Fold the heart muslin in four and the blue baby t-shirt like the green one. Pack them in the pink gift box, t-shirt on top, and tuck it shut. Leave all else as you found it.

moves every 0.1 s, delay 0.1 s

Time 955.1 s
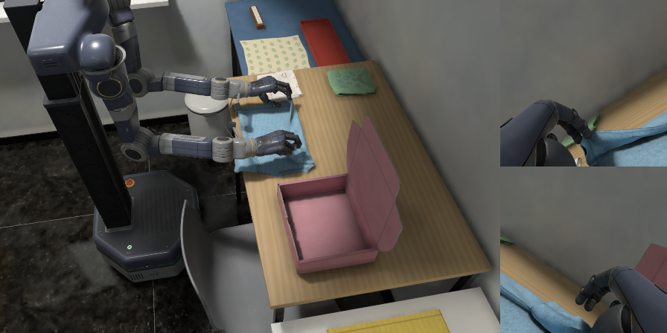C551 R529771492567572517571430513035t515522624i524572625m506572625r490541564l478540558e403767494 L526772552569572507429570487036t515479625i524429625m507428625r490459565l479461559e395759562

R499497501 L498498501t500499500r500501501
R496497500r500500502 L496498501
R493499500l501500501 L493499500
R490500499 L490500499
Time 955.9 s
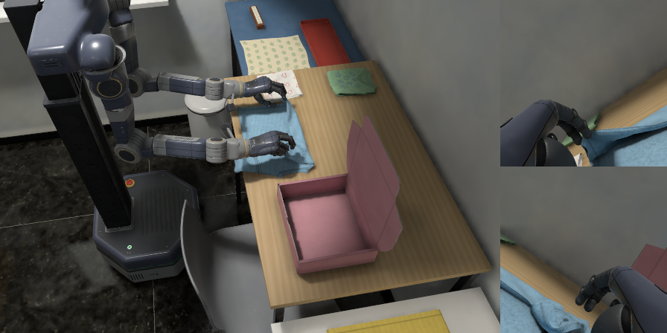C551 R524771491567572517571430513034t515522624i524571625m506571625r490541566l479539560e398768493 L520772551569572507429570487034t515478625i524429625m506428625r490460566l479461559e391761565

R487499499 L488498499
R490499499 L490499500
R494499500 L494499500
hold
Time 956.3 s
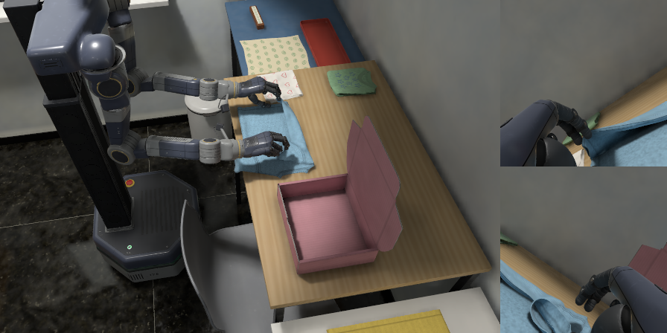C551 R519771491568572517571430513034t515522624i524571625m506571625r490540566l479539560e393767491 L516772550569572507429570487034t515478625i524429625m506429625r490460566l479461559e387763567

hold
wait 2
Li497491500m498507500
Li497482501m498509502
Li498482500m498509502
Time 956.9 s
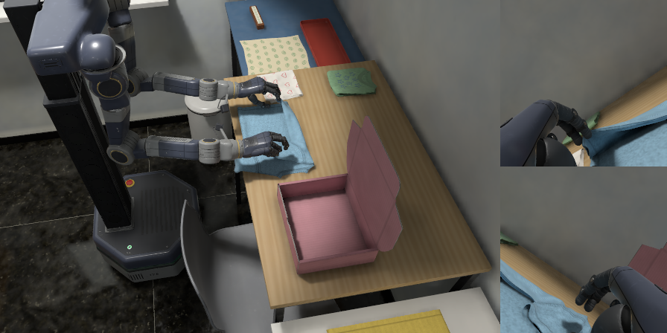C551 R519771491567572518571430513034t515522624i524571625m506571625r490540566l479539560e392767491 L516772550569572507429570487034t515478625i523427625m505430625r490460566l479461559e387763568

Li499487500m500510500
Li500494499m500509498
hold
hold
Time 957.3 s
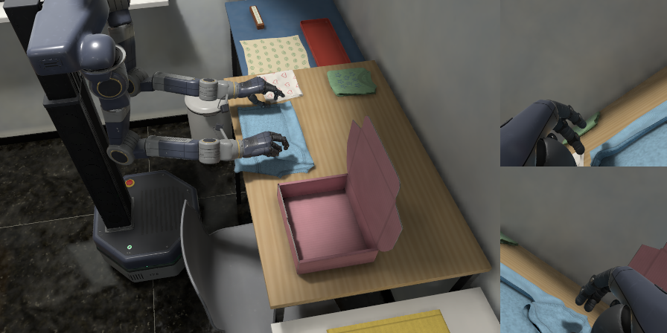C551 R519771491567572518571430513034t515522624i524571625m506571625r490540566l479539560e393767491 L516772550569572507429570487037t515478625i521408626m504443626r490460566l479461559e387763568

Lm500501500
hold
hold
R499499500
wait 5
R493497500499501499500t500498500i500502500m500502500e491500490 L497499501499501500500t500503500i502510501m500494501
R487495499498502497500t500491500i500509500m500509500 L494498500497502501500t500509500i503513500m502478500
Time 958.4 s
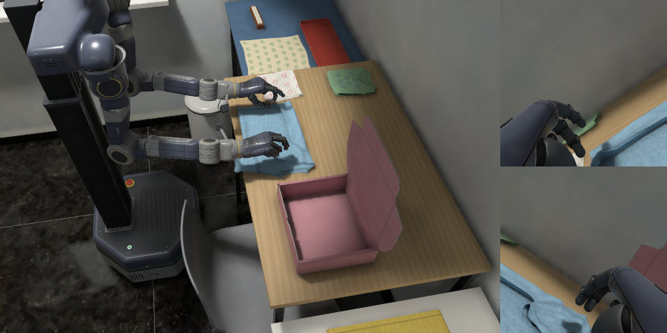C551 R519771490567572518571430513034t515522624i524571625m506571625r490540566l479539560e393767491 L516772550569572507429570487036t515478625i521407625m504446625r490460566l479461559e387763568

R480491499497503494500 L492497500496503501500
R476489497497504493500 L492496499495505501500m502482500
R476492498497504493500 L492497500494505501500m501491500
R476495500498504493500 L493499500494505501500
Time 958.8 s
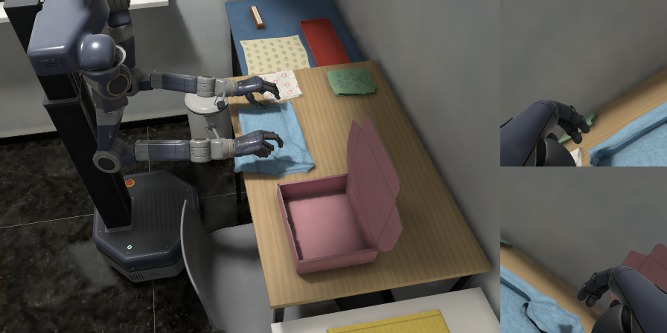C551 R512768489573568512567426512050t515514624i524580625m506580625r490540566l479539560e382765479 L513771549568573499428568487049t515486625i524420625m506424626r490460566l479461559e385764570

R476498500499504493500 L494502500495505502500
R476501498499504493500 L495503500495504502500
R476501496498504492500 L496502500496503501500
R475501497499503491500 L497502500497502500500
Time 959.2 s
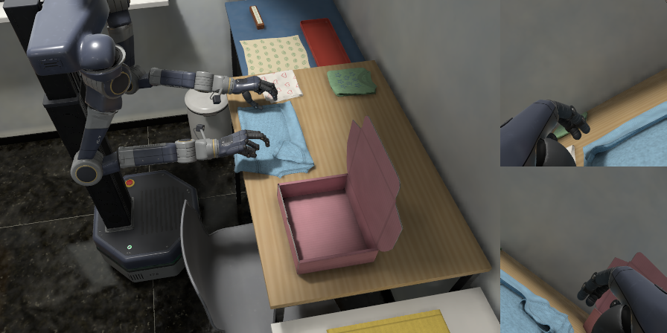C551 R502767488580560506559420510051t515514624i524580625m506580625r490540566l479539560e372756458 L511772549566574489425565487052t515486625i524420625m506419626r490460566l479461559e384765575

R475502498499503491500e494480475 L498505501
R476503498499504491500e494485484 L498508501
R476503498499504491500e494489491 L499505501
R476503498499504491500e494491494 L499501500
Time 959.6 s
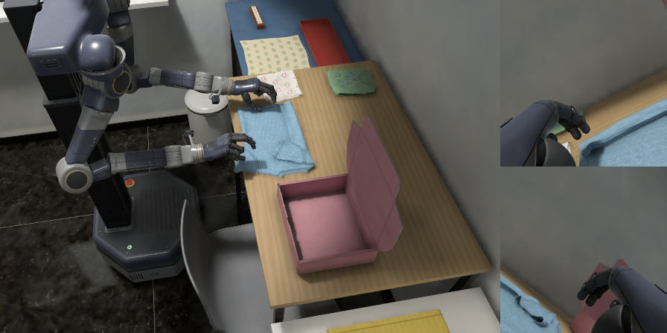C551 R492768486587549501549413508051t515514624i524580625m506580625r490540566l479539560e369746446 L510774548566574486425565486052t515486625i524420625m506419626r490460566l479461559e383766576

R477506498499503492500 L497500500
R478510498500503492500 L494500499t499502500
R482514499500503492500 L490500499
R487518500500503492500 L488500498e492502506
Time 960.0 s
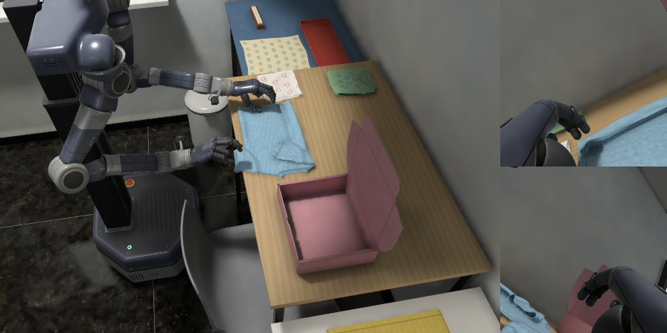C551 R482770484593537496538408507051t515514624i524580625m506580625r490540566l479539560e367743444 L509774548566574486425565486050t515485624i524420625m506419626r490460566l479461559e382766577

R489521500500502493500 L486500498t499503500
R491522500500502494500 L485500497t499504500
R491523500501502494500 L485500498
R492522500501502494500e511513510 L486500497
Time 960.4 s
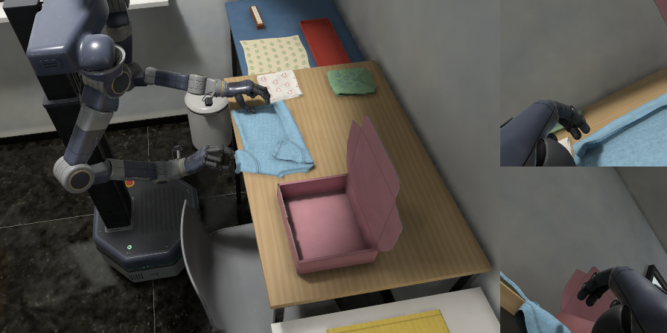C551 R477779484596527493528404505051t515514624i524580625m506580625r490540566l479539560e369748448 L503774547566574486425565486050t515485624i524420625m506419626r490460566l479461559e379767581

R493516500500501495500 L487500497t500505500
R495510500500501497500 L489500498
L491500498
L494500499t500505500
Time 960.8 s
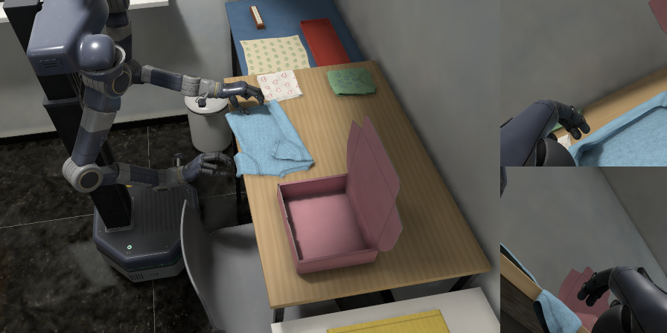C551 R475786483598520492520402504051t515514624i524580625m506580625r490540566l479539560e373752452 L498774545566574486425565486051t515486624i524420625m506419626r490460566l479461559e377768587

L496500500
L498500500
Lt500505500
hold
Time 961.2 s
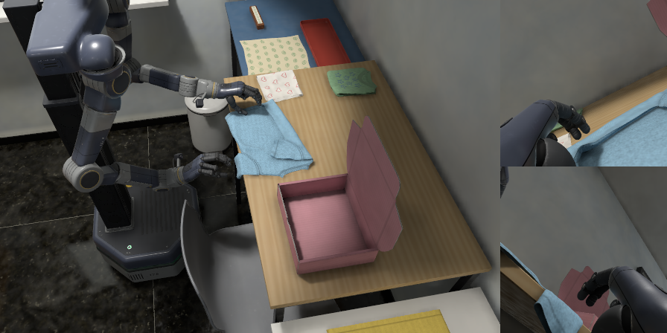C551 R475786483598520491520402503051t515514624i524580625m506580625r490540566l479539560e373752452 L497774545566574486425565486052t515486624i524420625m506419626r490460566l479461559e376768589

hold
Lt499505500
R500500500
hold
Lt499506500
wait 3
L496493500500500498500
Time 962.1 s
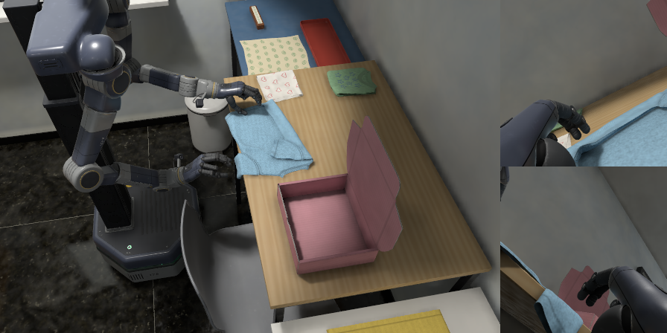C551 R475787483598520491520402504051t515514624i524580625m506580625r490540566l479539560e373752452 L497774545566574486425565486052t515487624i524420625m506419626r490460566l479461559e377768588

L492487499501500495500
L483488497501501491500t500501500
L473491495500502488500t501496500
L468496495500502487500e496497538
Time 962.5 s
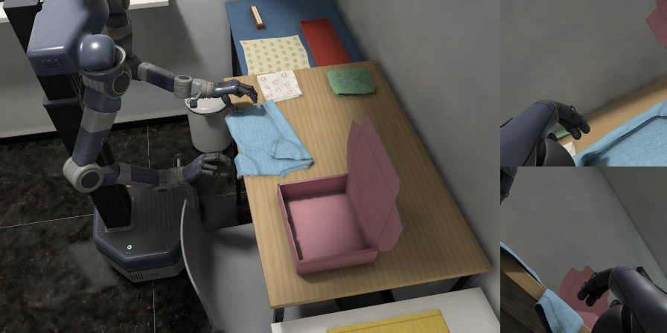C551 R475787483598520491520402503051t515514624i524580625m506580625r490540566l479539560e373752452 L492770543573567486431572488057t514491624i524420625m506419626r490460566l479461559e376768594

L468499494500503487500
L468500494500503487500t500498500
L467500492500503486500
L470505493500502486500e498496513
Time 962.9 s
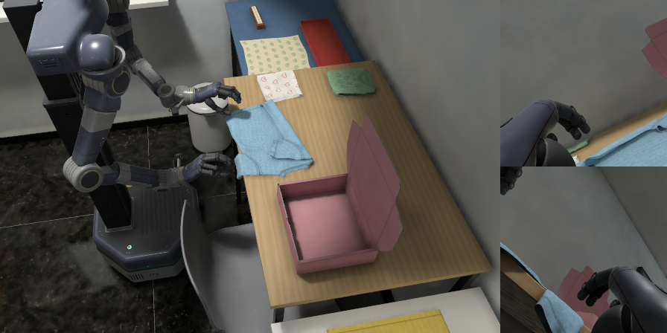C551 R475786483598520491520402504051t515514624i524580625m506580625r490540566l479539560e373752452 L478768540584552483446584491053t515487624i524420625m506419626r490460566l479461559e375766609

L473512494501502486500e496498505
L480521496501502487500
L487528498501502488500
L491531498501502488500
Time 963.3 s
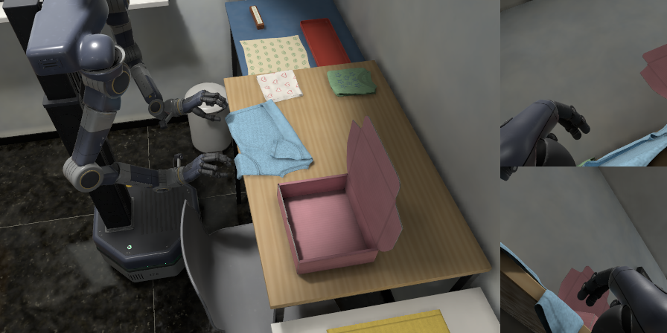C551 R475786483598520491520402504051t515514624i524580625m506580625r490540566l479539560e373752452 L468774538592534481465593494052t515487624i524420625m506419626r490460566l479461559e374765613

L492531498501501489500
L493523498501501492500
L495514499501501495500
L498507501
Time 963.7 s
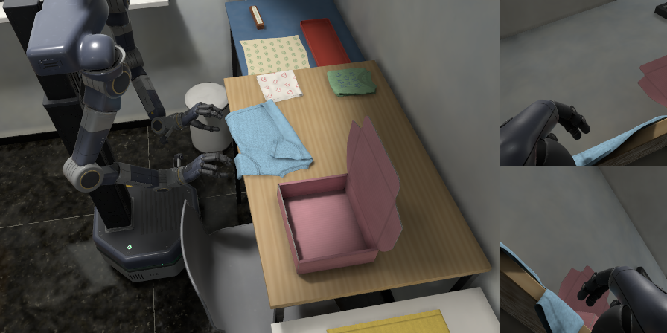C551 R475787483598520491520402503051t515514624i524580625m506580625r490540566l479539560e373752452 L465785536596520479478598496052t515487624i524420625m506419626r490460566l479461559e376767607

hold
hold
hold
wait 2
R503500497t500492500i500508500m500508500 L501499497
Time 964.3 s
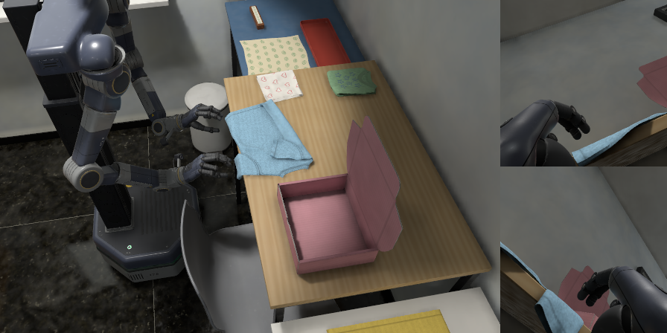C551 R475787483598520491520402504051t515514624i524580625m506580625r490540566l479539560e373752452 L465786537596520479479598497052t515487624i524420625m506419626r490460566l479461559e376767605

R506500494t500487500i500513500m500513500 L503499495
R506501496t500488500 L504499496
R505501500 L505499499
R506500502 L506499501
